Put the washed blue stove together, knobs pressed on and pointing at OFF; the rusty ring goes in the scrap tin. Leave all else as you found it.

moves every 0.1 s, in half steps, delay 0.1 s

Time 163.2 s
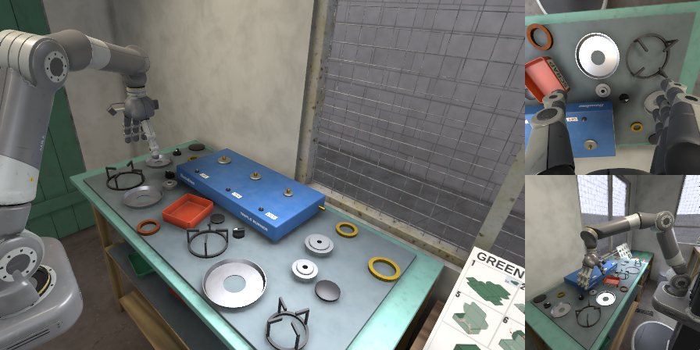C529 R402613506500600500437500578152t500408676i530590678m500590678r470590678e390529409

hold
R500496500
R500488500e500488500
R500478500e500476500
R500468500e500466500
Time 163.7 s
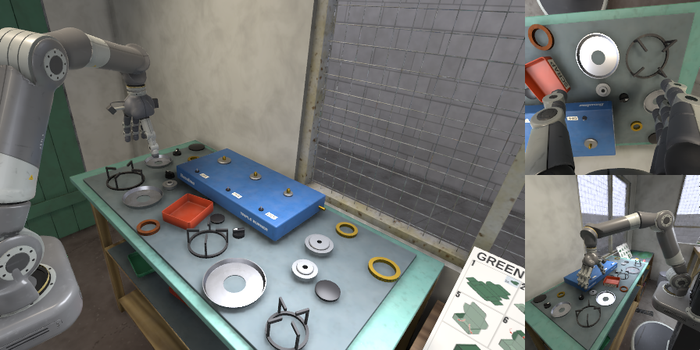C529 R402611506500600500437500578152t500408676i530590678m500590678r470590678e390528409

R500460500e500462500
R500450500e498458499
R501448498e499458497
R501454498e501460498
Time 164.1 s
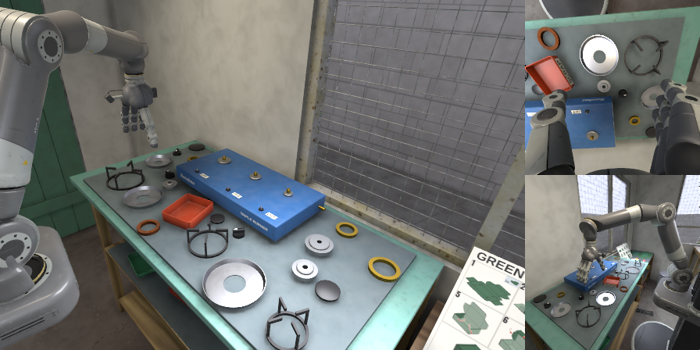C529 R402602506500600500437500578152t500408676i530590678m500590678r470590678e390520409

R500460500e500462500
R500464500e499462502
R498462499e500460500
R500462500e500460500
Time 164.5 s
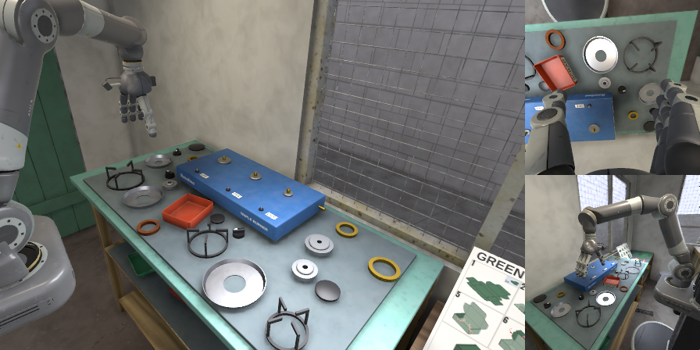C529 R402593506500600500437500578152t500408676i530590678m500590678r470590678e389511409

R500462500e500460500
R500460500e500460500
R501460498e500460500
R501460498e500460500
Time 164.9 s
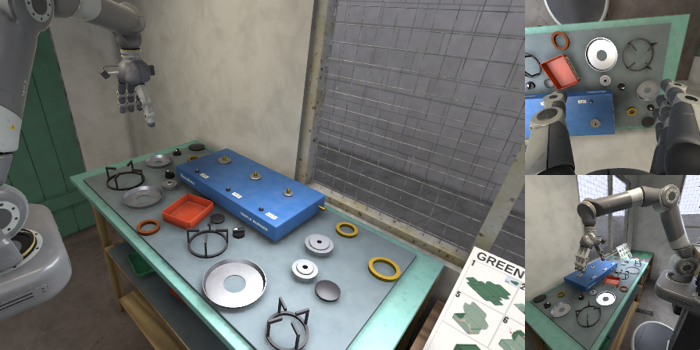C529 R402584506500600500437500578152t500408676i530590678m500590678r470590678e389502409

R500462500e500460500
R500462500e500460500
R500460500e500460500
R500460500e500460500
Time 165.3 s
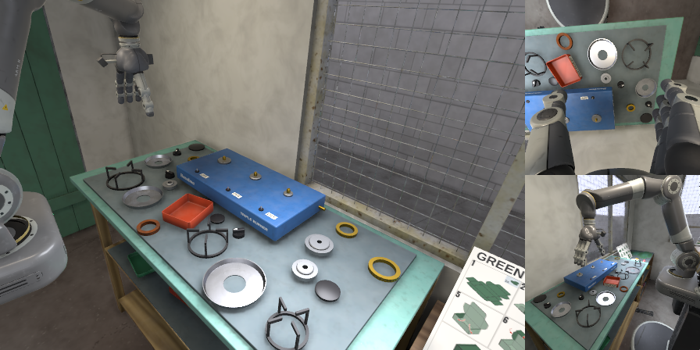C529 R402575506500600500437500578152t500408676i530590678m500590678r470590678e389493409

R500460500e500460500
R500460500e500460500
R500462500e500460500
R500472500e502460501
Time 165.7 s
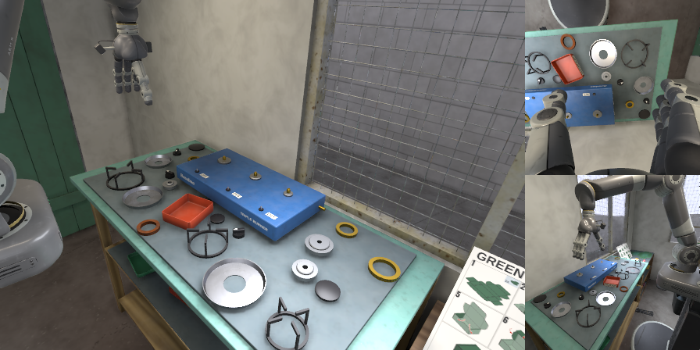C529 R402566506500600500437500578152t500408676i530590678m500590678r470590678e389484409

R500484500e502474501
hold
hold
hold
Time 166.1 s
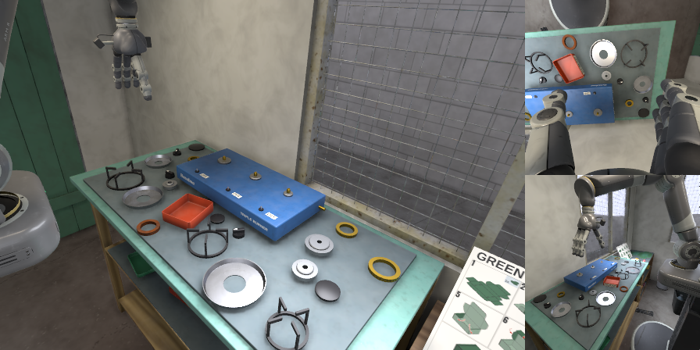C529 R402563506500600500437500578152t500408676i530590678m500590678r470590678e390479410

hold
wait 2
Rt500494497i500506497m500506497r500506497
Rt500485491i500515492m500515492r500515492
Rt500477484i500523486m500523486r500523486
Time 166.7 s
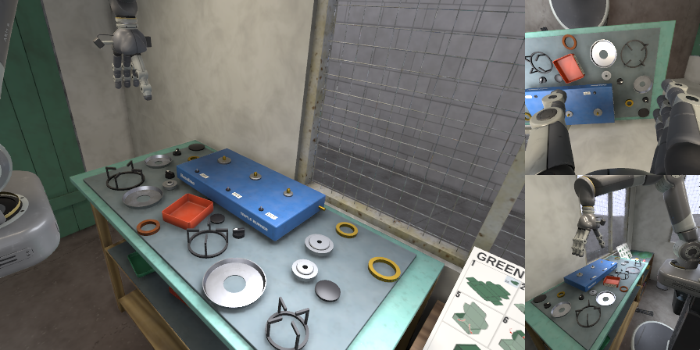C529 R402563506500600500437500578152t500405675i530593677m500593677r470593677e390479409

Rt500477482i500522485m500522485r500522485
Ri500516488m500516488r500516488
Rt500491492
hold
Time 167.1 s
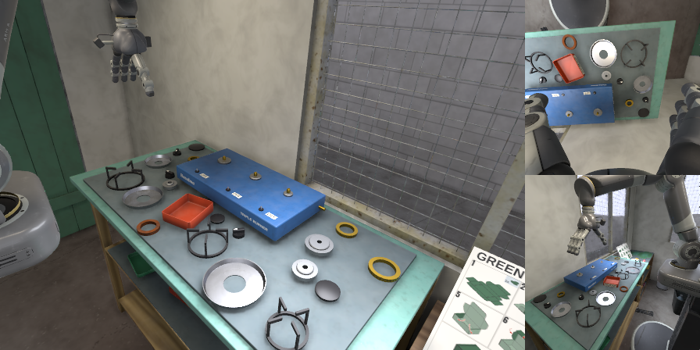C529 R402563506500600500437500578152t500383658i530617661m500617661r470617661e390479409

Ri500501499m500501499r500501499
B501500500
B509500500
B519500500
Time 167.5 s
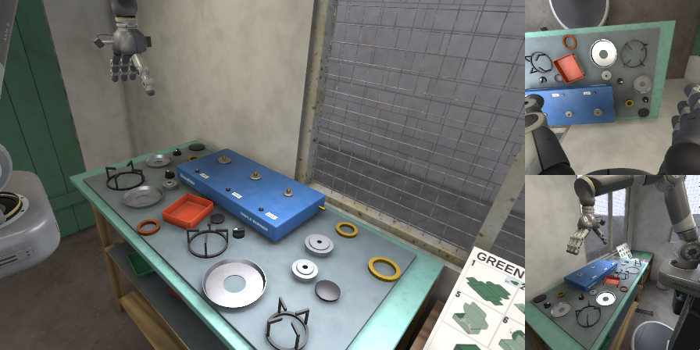C529 R402563507500600500437500578152t500380656i530618660m500618660r470618660e390479410

B522500500
B515500500
hold
hold
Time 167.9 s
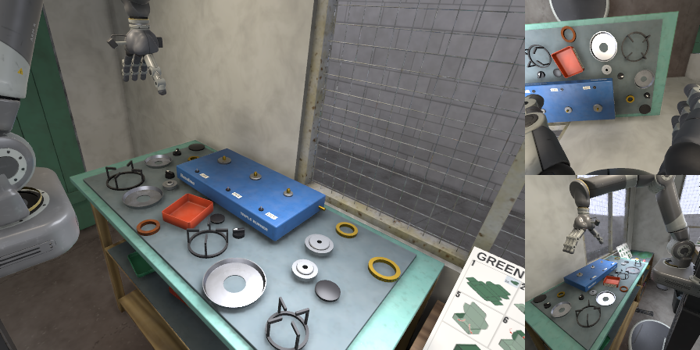C529 R409563512500600500437500578152t500380656i530618660m500618660r470618660e396479414

hold
hold
hold
hold
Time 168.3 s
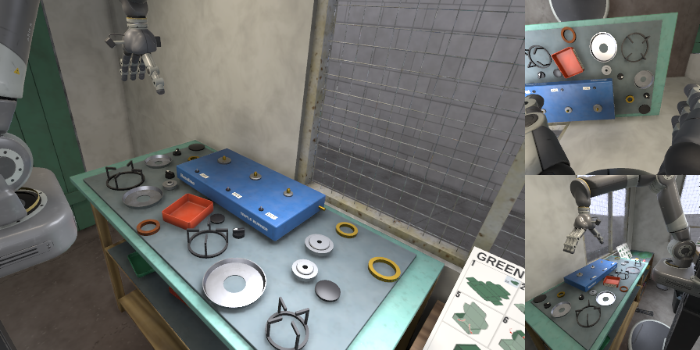C529 R408563511500600500437500578152t500380656i530618660m500618660r470618660e396479414

R496516509500502500500t500503503i500498501m500498501r500498501
R494538523500506500500t500512510i500489507m500489507r500489507
R491562538500510500500t500514512i500487509m500487509r500487509
R486578549500514500500t500514511i500488508m500488508r500488508
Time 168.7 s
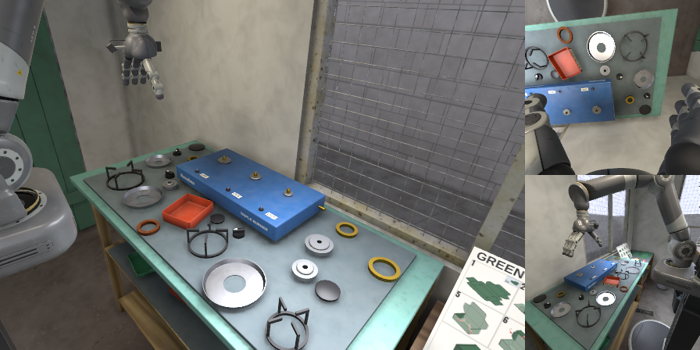C529 R407569515500600500440500580152t500385661i530612664m500612664r470612664e396480417

R484584552502516501500t500514510i500489508m500489508r500489508
R484586552503514499500t500515509i500487508m500487508r500487508
R484586552503514499500t500514508i500488508m500488508r500488508
R484586552503514499500t500513504i500487505m500487505r500487505
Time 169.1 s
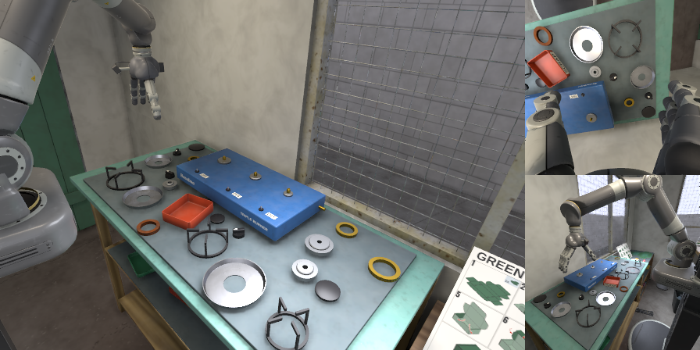C529 R404587526500600500449500586152t500401672i530597674m500597674r470597674e398489430

R484588555503514499500t500510502i500488503m500488503r500488503
R485588553502514501500i500489501m500489501r500489501
R485586553502514501500t500497500i500488500m500488500r500488500
R485586553503516499500t500493500i500489500m500489500r500489500
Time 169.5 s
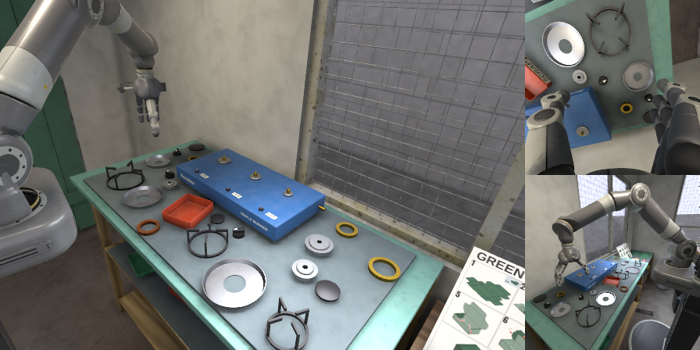C529 R400607538499600499459500591146t500413676i530582678m500582678r470582678e398501444

R482586554503516499500t500498500i500496500m500496500r500496500
R482586554503514499500t500511500i500497500m500497500r500497500
R485588553503514499500
R486588551503514499500t500511500
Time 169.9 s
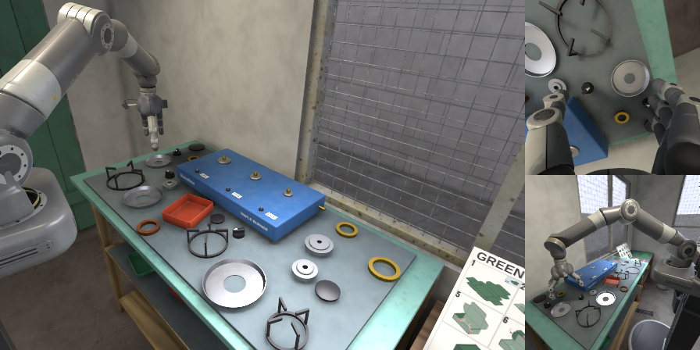C529 R396626550500600500471500596137t500414677i530574678m500574678r470574678e396518457

R488584550503514499500t500505500
R488580545503512499500t500511503i500493501m500493501r500493501
R491562530503508499500t500504500i500499500m500499500r500499500
R495540518503504499500t500510501i500495501m500495501r500495501
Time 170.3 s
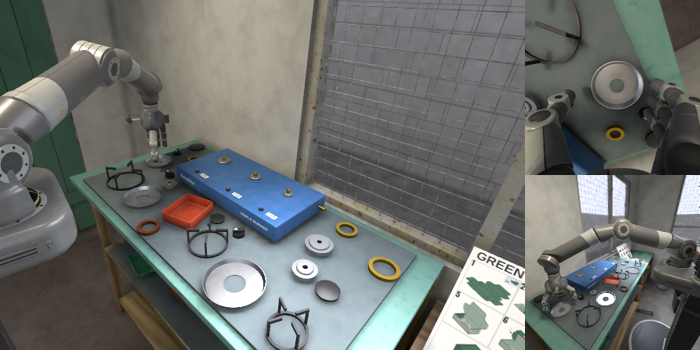C529 R394644560500600500480500598123t500424678i530571679m500571679r470571679e392539466

R499516509t500499498i500503499m500503499r500503499
hold
hold
hold
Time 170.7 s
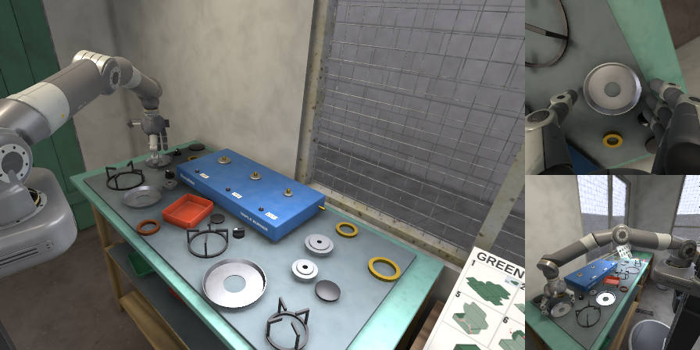C529 R393648561500600501481499598123t500426676i530572678m500572678r470572678e391545468

hold
R500512500
R500524500
R500528500
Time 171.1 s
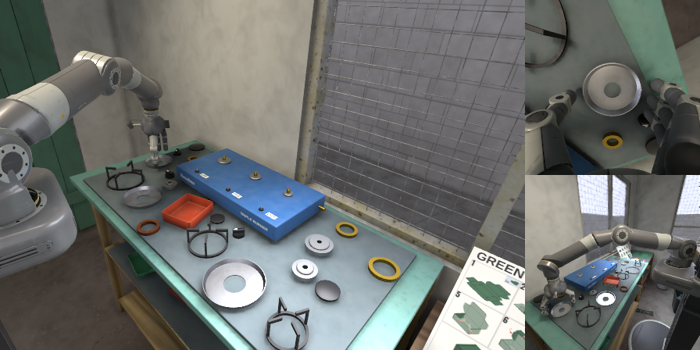C529 R393650561500600501481499598125t500424676i530573678m500573678r470573678e391546468

R500524500
R500518500502500501500
R500512500
hold
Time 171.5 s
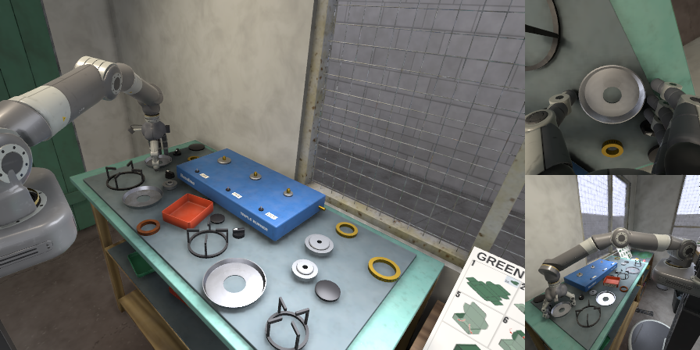C529 R393654562500600501481499598125t500424676i530573678m500573678r470573678e391549469

hold
R500500500
hold
Rt500506500i500495500m500495500r500495500
Rt500507500i500494500m500494500r500494500
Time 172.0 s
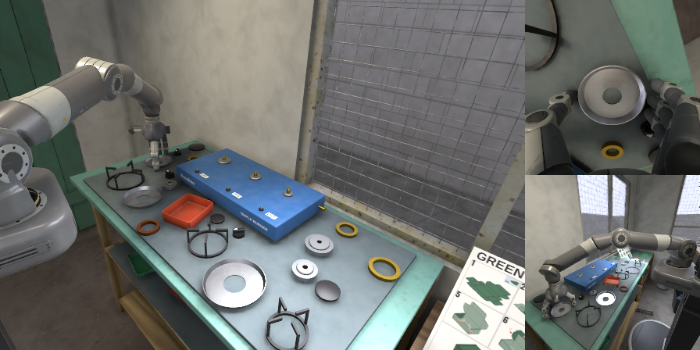C529 R393655562500600501481499598125t500424676i530573678m500573678r470573678e391550469

Ri500494500m500494500r500494500
Rt500503500i500494500m500494500r500494500
Ri500494500m500494500r500494500
Rt500497500i500494500m500499500r500494500
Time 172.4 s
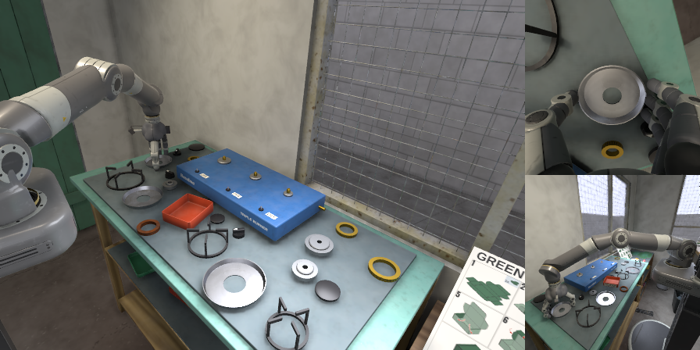C529 R393655562500600501481499598114t500430676i530565678m500566678r470565678e391550469

Ri500494500r500494500
Ri500494500r500494500
Ri500494500r500494500
Ri500494500r500494500
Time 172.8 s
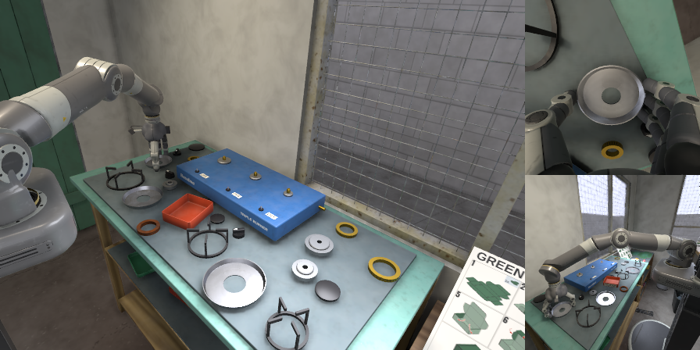C529 R393655562500600501481499598116t500427676i530558678m500566678r470558678e391550469

Ri500494500r500494500
Ri500494500r500500501
Rt500509500i500499500m500497500r500499500
Rt500516501i500498500m500494501r500496500
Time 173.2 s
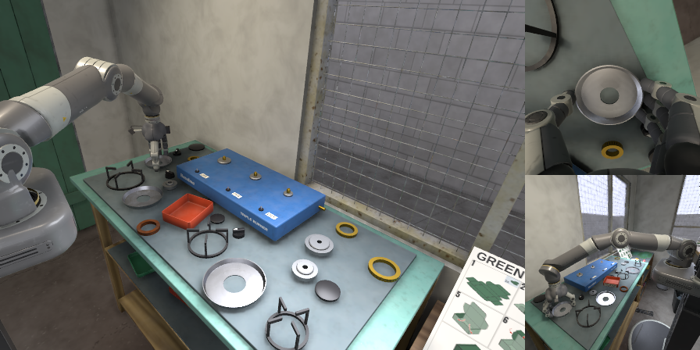C529 R393655562500600501481499598118t500425676i530553678m500566678r470555678e391550469

Rt500521501i500494500m500492501r500492500
Rt500519501i500490500m500492501r500490500
R501496498r500489500
R501482498t500517501
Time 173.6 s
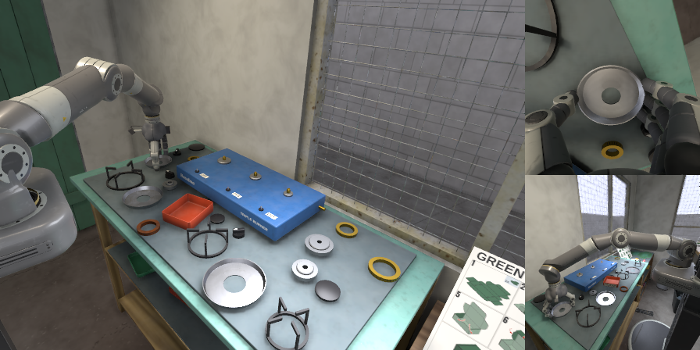C529 R393655562500600501481499598110t500430675i530556678m500564678r470556678e391550469

R501464498
R506436495
R517412490
R538406477500502500500
